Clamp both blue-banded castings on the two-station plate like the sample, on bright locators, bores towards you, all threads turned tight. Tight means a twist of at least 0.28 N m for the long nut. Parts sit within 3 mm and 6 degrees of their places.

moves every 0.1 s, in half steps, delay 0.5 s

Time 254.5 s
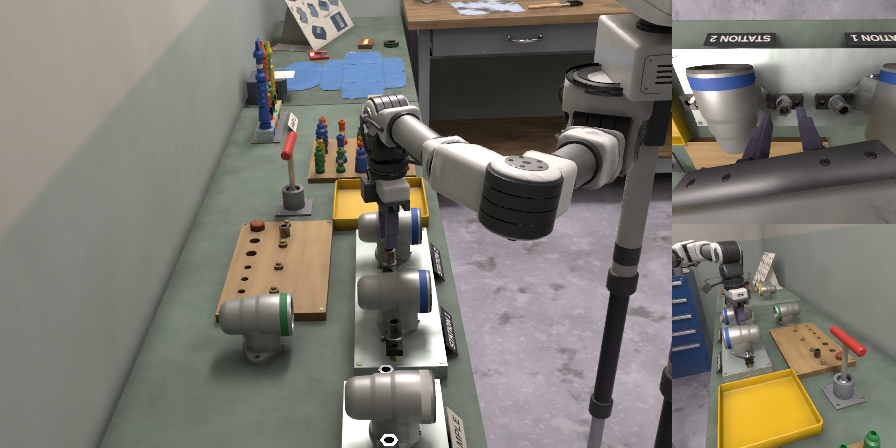C528 R518660542500600500523500403032e555602459

R395524589502400500500
R397528589500402500500
R400532587500402500500
R404546582502408502500
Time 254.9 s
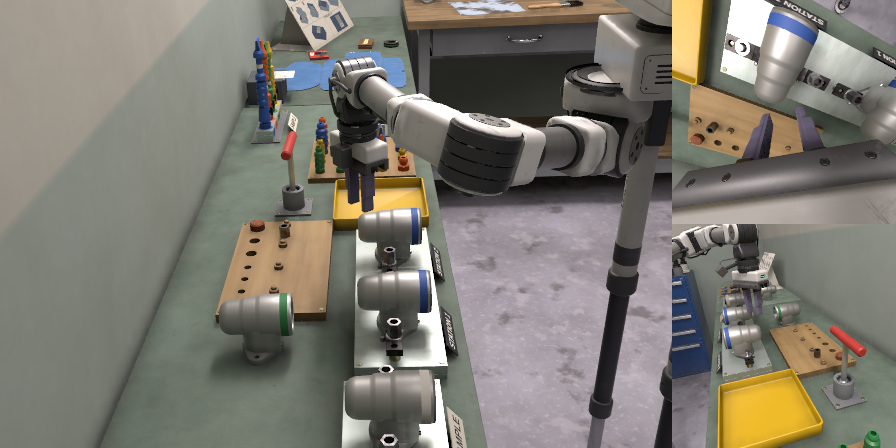C528 R502654556500600500570500429032e540593474

R413564573502418502500
R442570550500444500500
R471564525500472500500
R489542507500490502500
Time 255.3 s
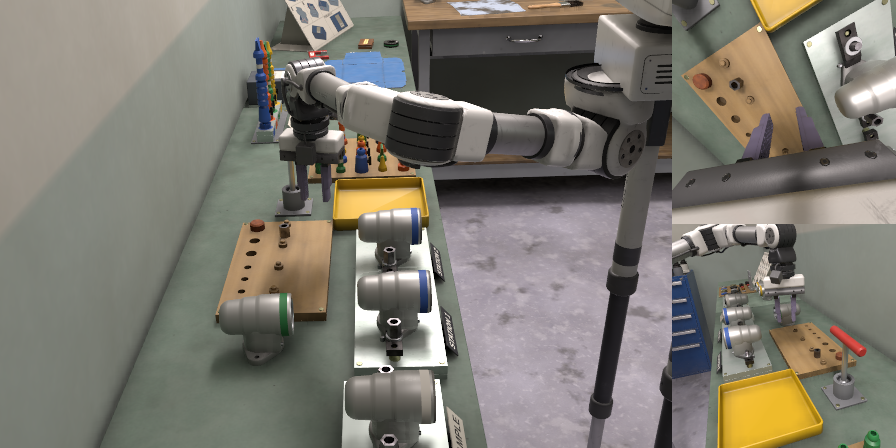C528 R481659574501600500600499490032e526594496

hold
hold
hold
R500510498
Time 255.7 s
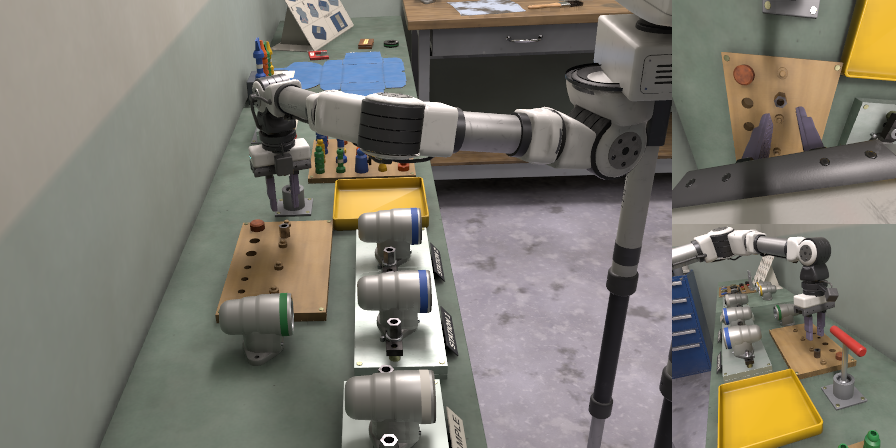C528 R469672585501600500595499532032e519600511

R500522498500498500500
R500534498
R500540500502498500500
R500536500
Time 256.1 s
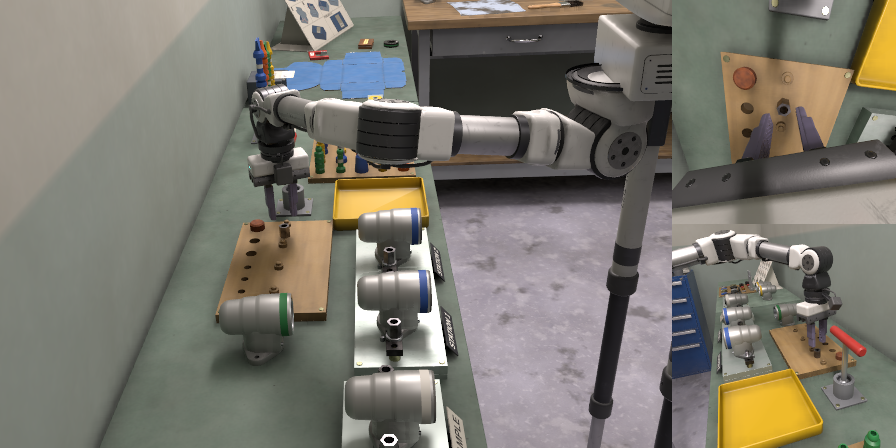C528 R468674585500600500595500533032e518602511

R500526500
R500514500
hold
hold
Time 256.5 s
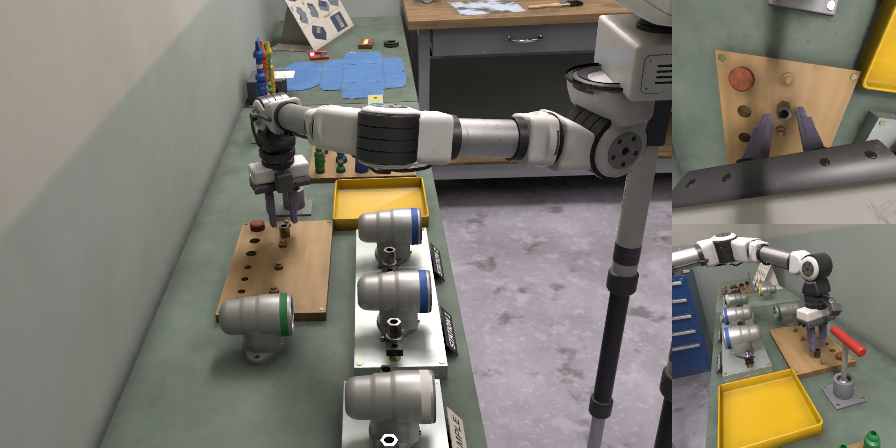C528 R469680585500600500594500534032e518605511

R500500500500500500468
hold
hold
hold
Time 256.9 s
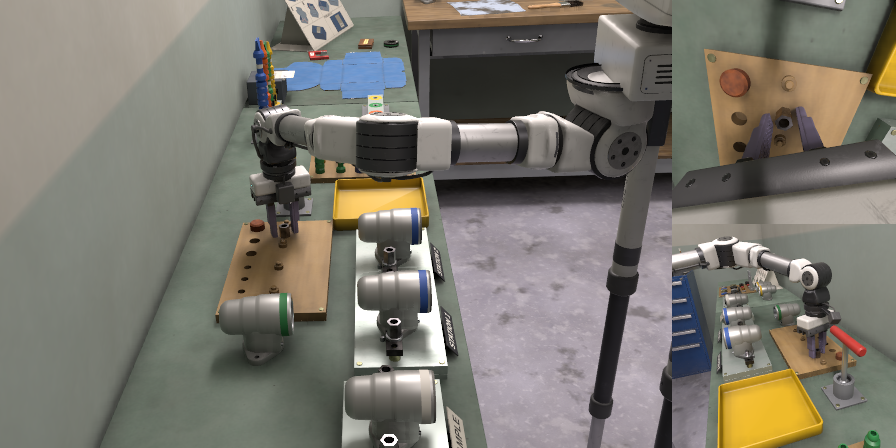C528 R469684585500600500594500534032e518606511

hold
hold
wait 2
R500480500
R504456500498498500500
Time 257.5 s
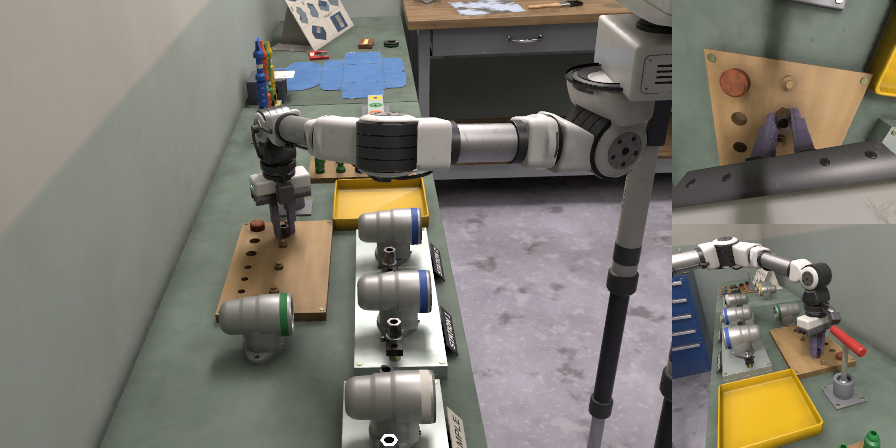C528 R468684585500600500594500534018e518606511

R521430496498484500500
R543418493500468500500
R572422486500446500500
R597438481500428498500
R611456478500416498500e538446446
R617468477500412496500e534474443
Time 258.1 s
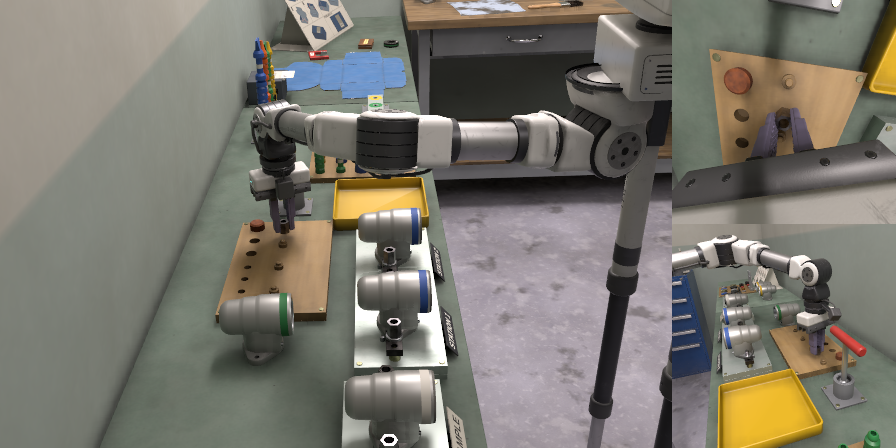C528 R469678585500600500594500535018e519602510

R619480477500410496500e531492443
R620490475500410498500e526506447
R611510478500414498500e525498458
R597530481500426498500e515510470
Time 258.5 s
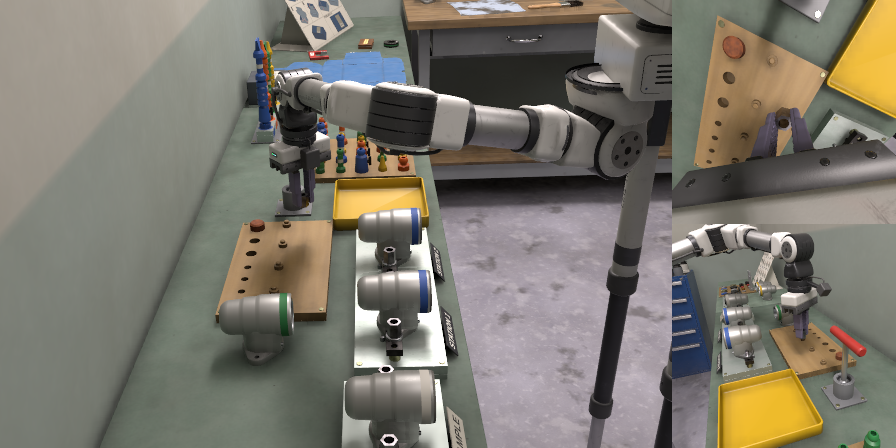C528 R485663582499600500571501570018e525589500

R562544489500452498500e500534480
R529544495500478498500e491542491
R508530499
hold
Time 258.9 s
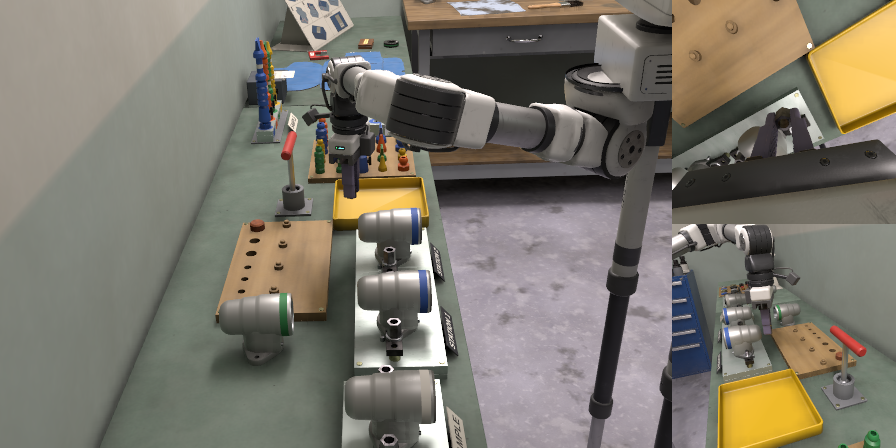C528 R509659577499600500516500599018e531588489

R500500500500500500500
hold
hold
hold
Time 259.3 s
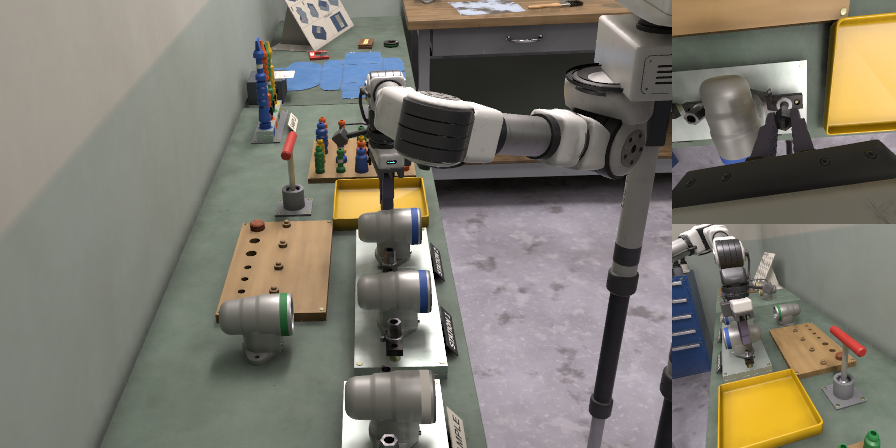C528 R520668575500600500486500599018e531594486

R500506502
R500514502
R498518502
R498514500
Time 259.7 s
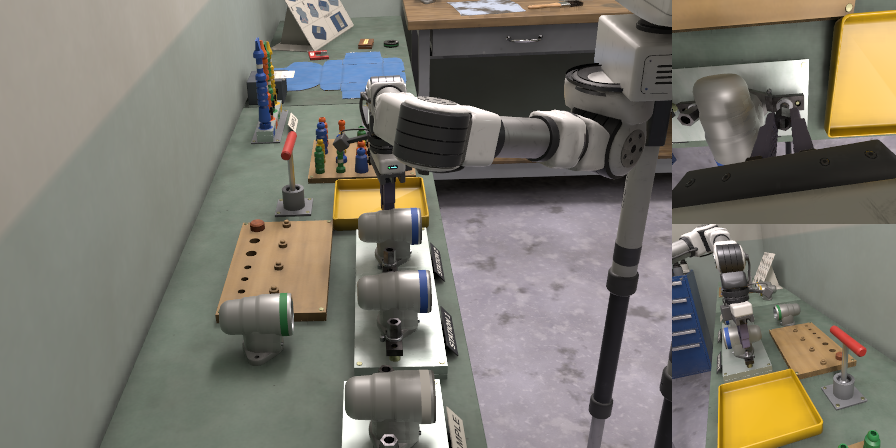C528 R520668575500600500486500599018e531594486

R500510500
R500508500
R500508502
R500506500
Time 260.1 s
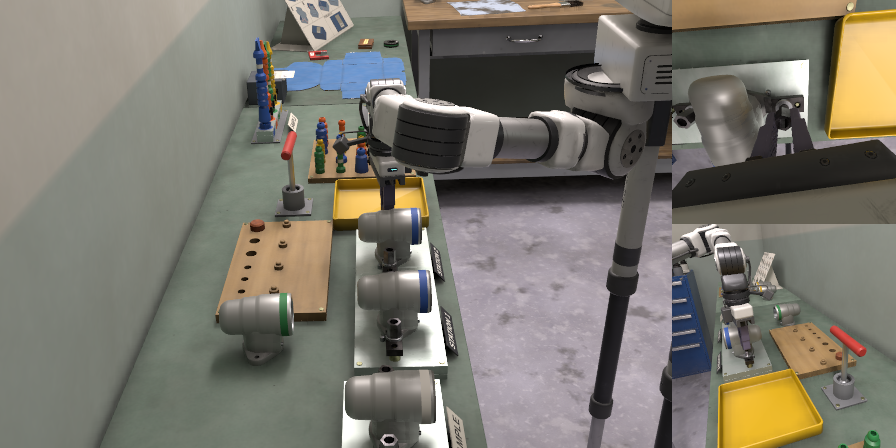C528 R520670575500600500486500599018e530595487

hold
hold
R498502500500546500500
R498502500500592502500
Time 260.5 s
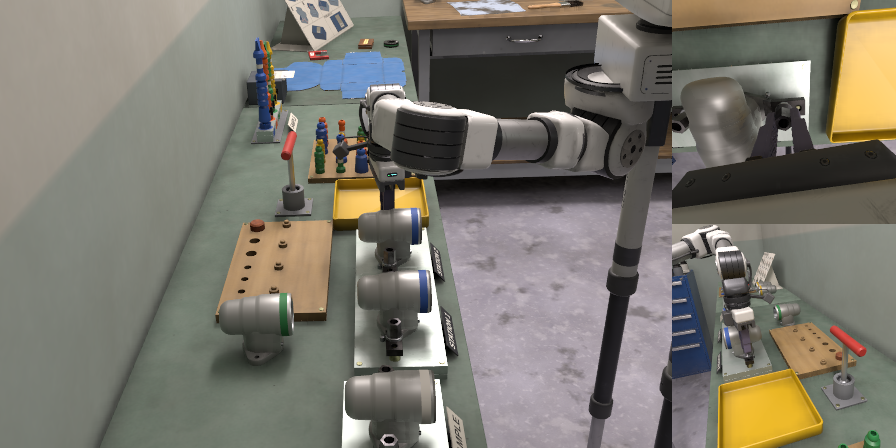C528 R520672575500600500486500599018e530595487

R498502500500616502500
R498502500500620500500
R498502500500620502500
R496502500502620502500
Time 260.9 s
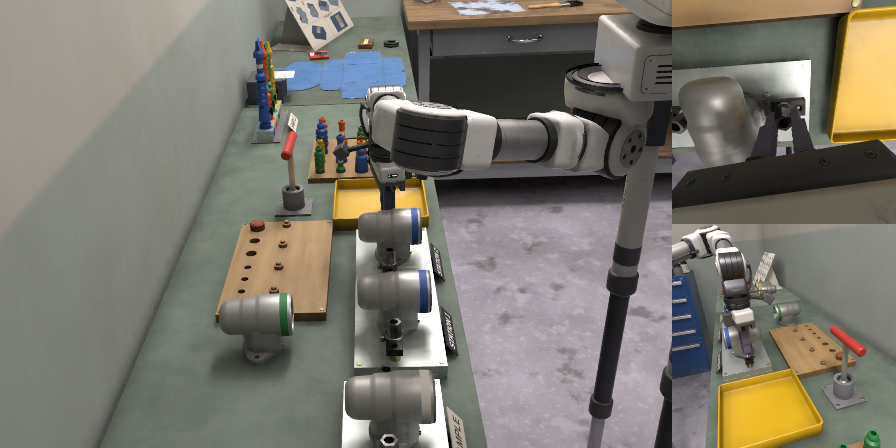C528 R520672575500600500497500600018e530596487

R496502500502620502500
R496502500500618502500
R496502502500618502500
R496502502502618502500
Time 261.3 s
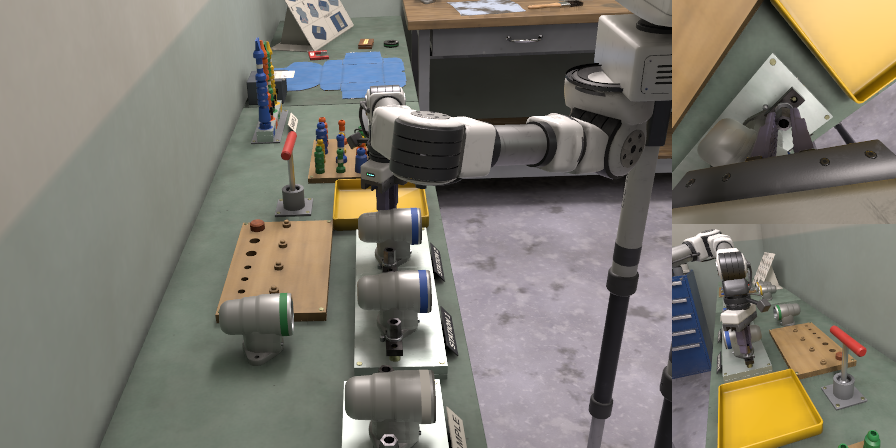C528 R520673575500600500572500570018e529599486

R496502502502620502500
R496502502502620502500
R496502502502618502500
R498502502502618502500
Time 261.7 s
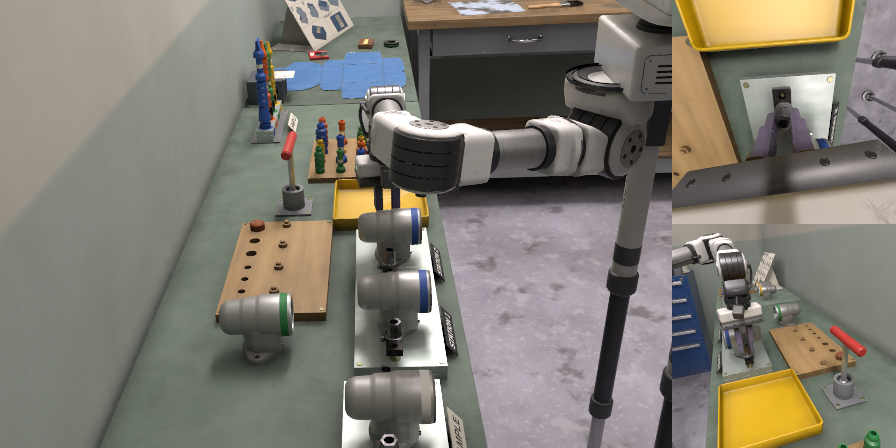C528 R520673575500600499600500493018e529602486

R498502502502618502500
R498502502502620502500
R498502502502620502500
R498502502502620502500
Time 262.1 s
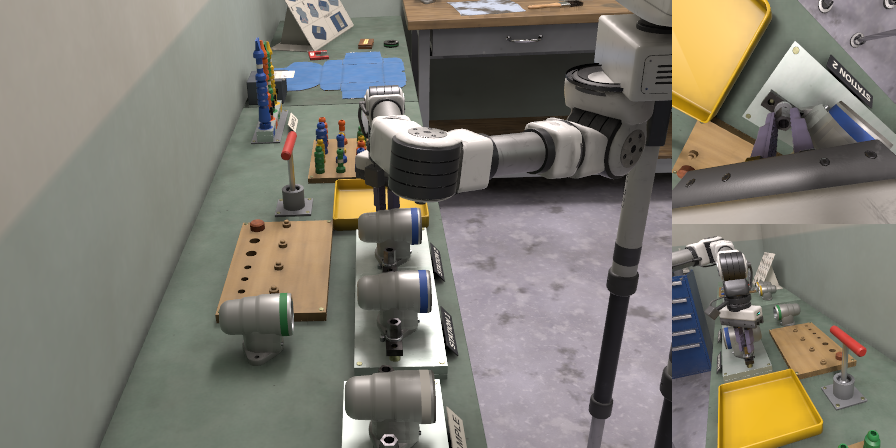C528 R520673575500600499561499421018e529605486

R498502502502618502500
R498502502502618502500
R498502502502618502500
R498502502502612500510
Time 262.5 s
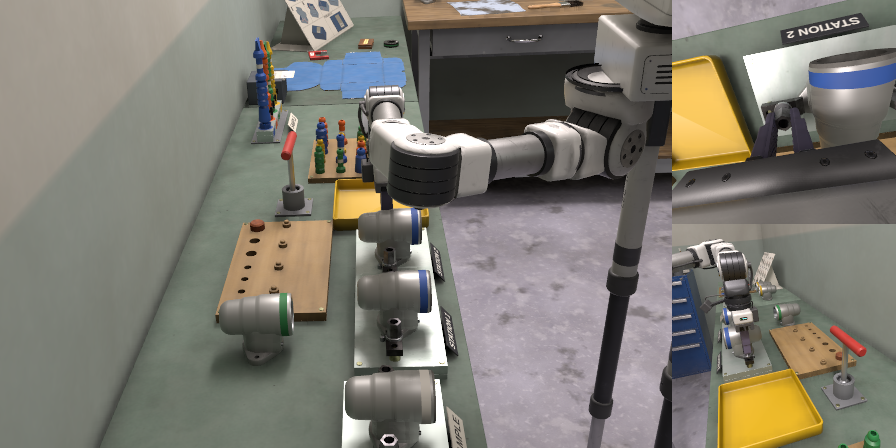C528 R520673575500600499471499404018e528607486

R498502500502572500500
R498502500502530500500
hold
hold
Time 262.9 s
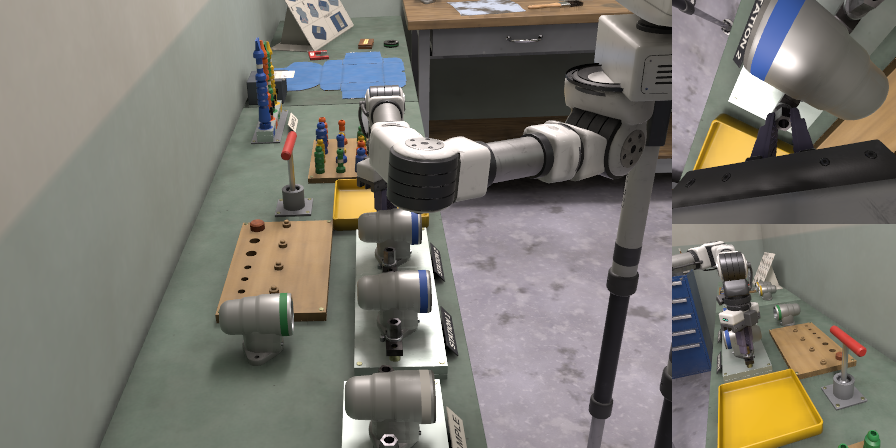C528 R520673575500600499415500448018e528609486

hold
R500500500502492500500e502508496
R500500500500452500500e500504498
R500500500500406500500
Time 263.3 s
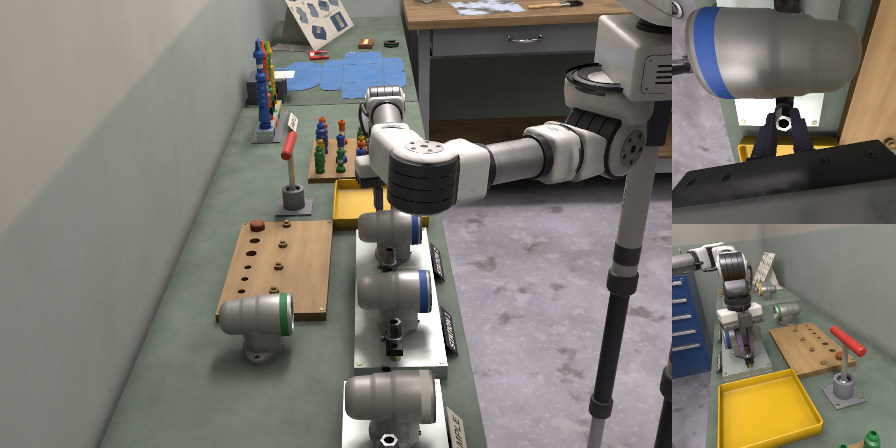C528 R520673575500600499402500478028e528609486

R500498500500382500500
R500500500500378500500
R500500498500378498500
R500500500500378498500e500496500
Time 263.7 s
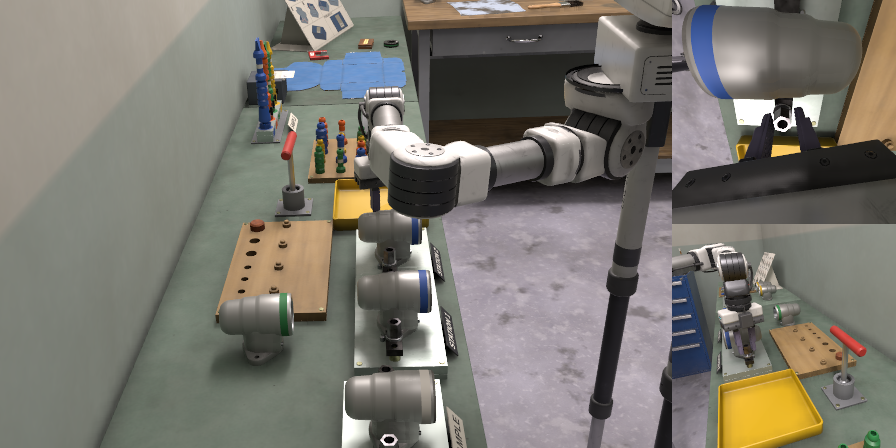C528 R519673575500600500406500466028e528610485

R500500500500378498500
R500500500500378500500
R500500500500376500500
R502500500500376500500
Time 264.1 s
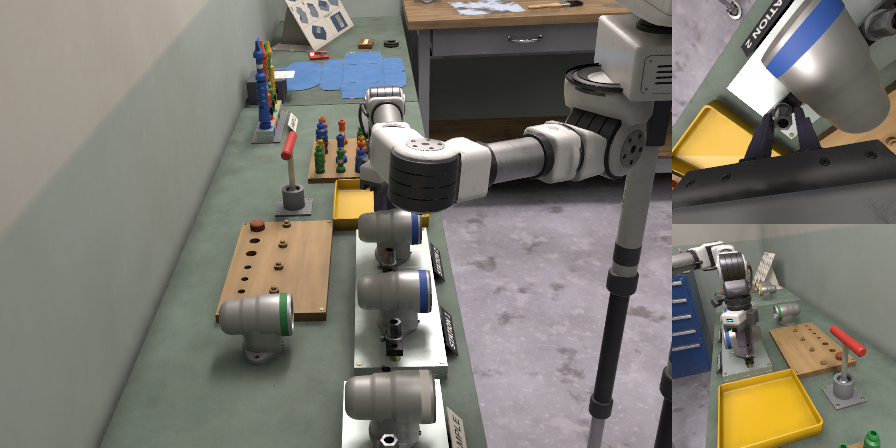C528 R519673575500600500474500403028e528608486

R500500500500378498500e500496500
R500500500500378498500
R500500500502378500500
R500500500500378500500
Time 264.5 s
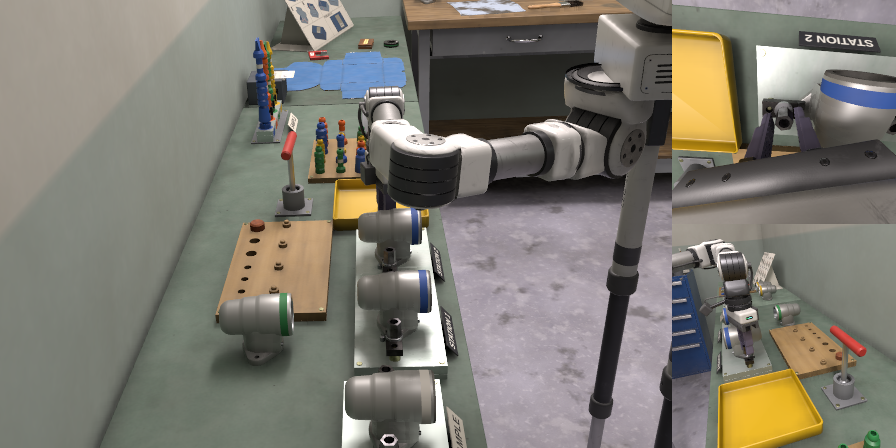C528 R519673575500600500548500412028e529606486

R500500500500378500500
R500500500500376498500
R500500500500376498500
R500500500500378500500
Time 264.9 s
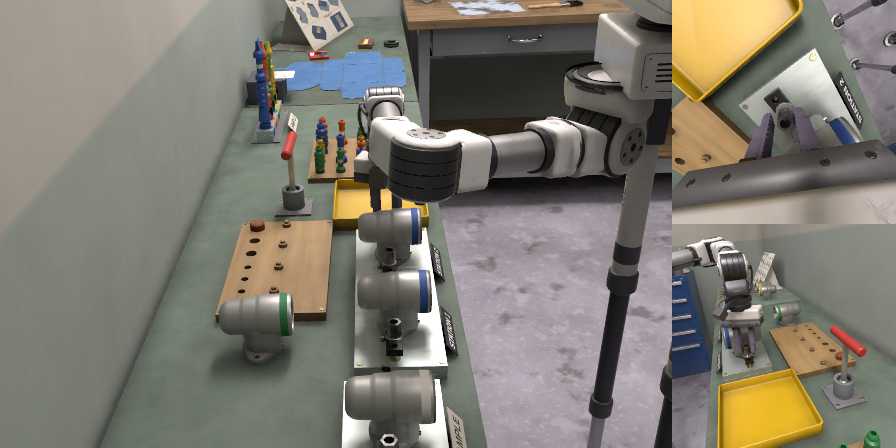C528 R520673575500600500598500481028e529604486

R500500500500378500500e502490504
R500500500500378500500
R500500500500378498500
R500500500500378500500
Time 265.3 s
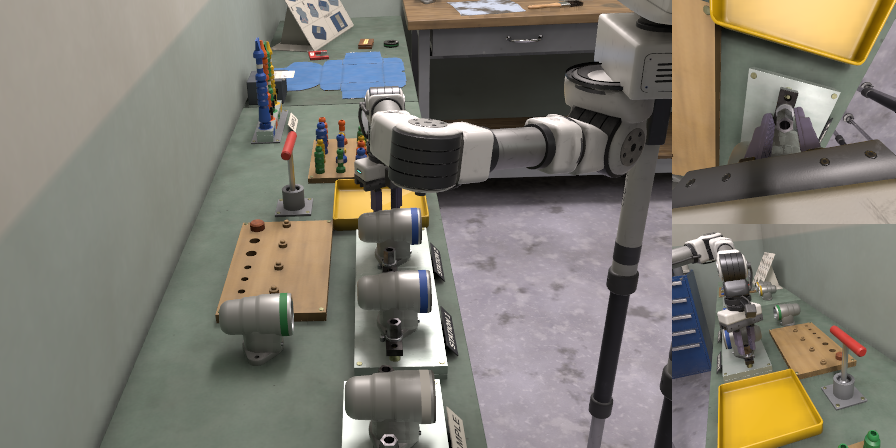C528 R519673575500600500578500563028e529600486

R500500500500376500500
R500500500500384500472
R500500500500426498500
hold
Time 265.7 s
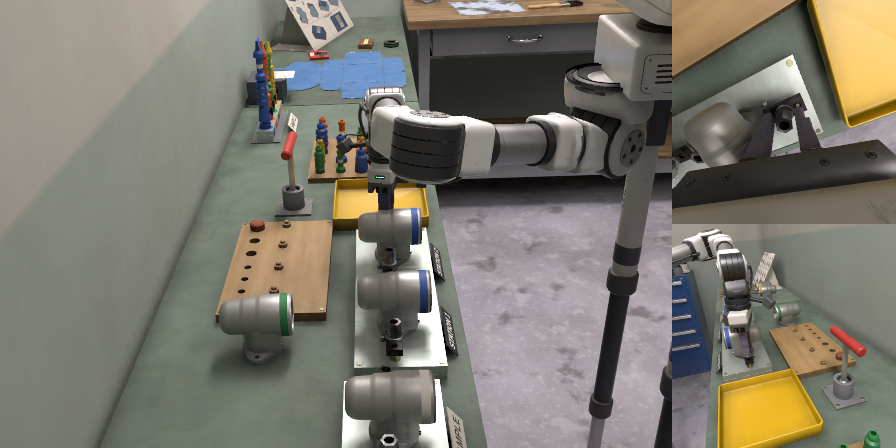C528 R519673575500600500502500600028e530597487

R500500500500496500500
hold
hold
R500500502
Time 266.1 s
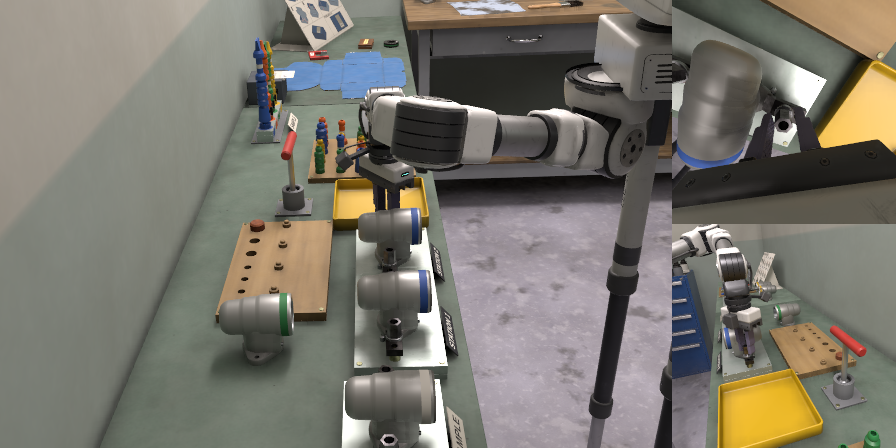C528 R519673575500600500434500575028e530593488

hold
hold
R500500502502548500500
R500500502502596502500
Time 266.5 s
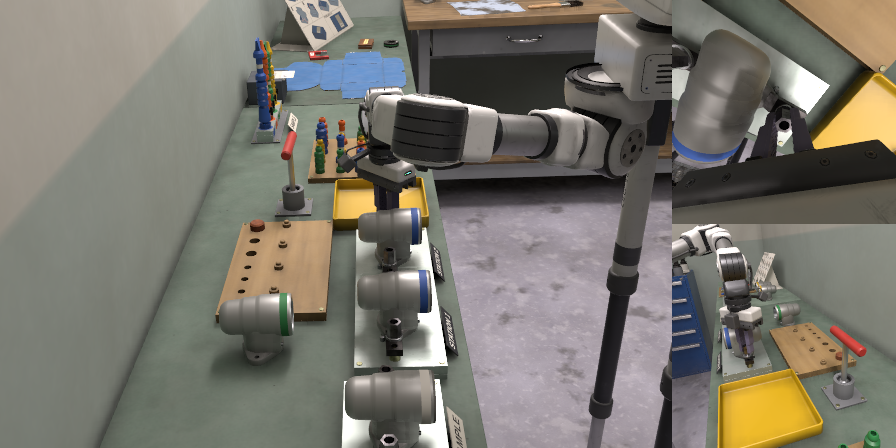C528 R520673575500600500432501573018e530593488

R500500502500622502500e495530493
R500500502502622502500
R500500502502622502500
R500500502502622502500
R500500500502624502500
R500500500502624502500
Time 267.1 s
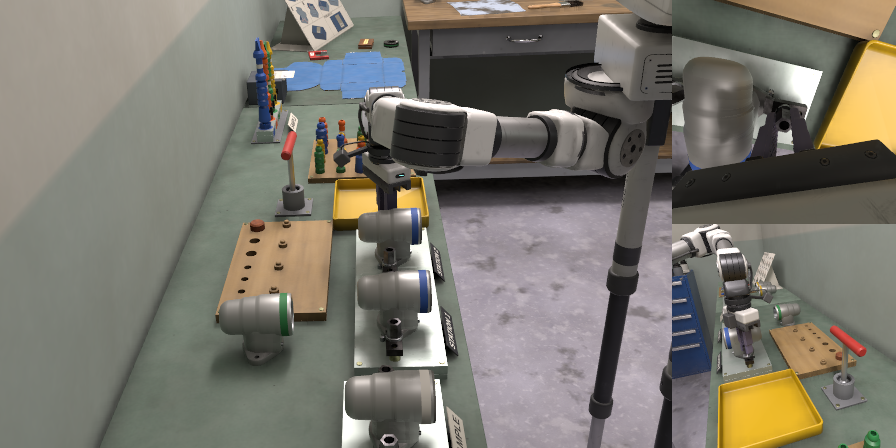C528 R520673575500600499490501600018e530596487

R498500500502622502500
R498500500502622502500
R498500500502622502500
R498500500502622502500
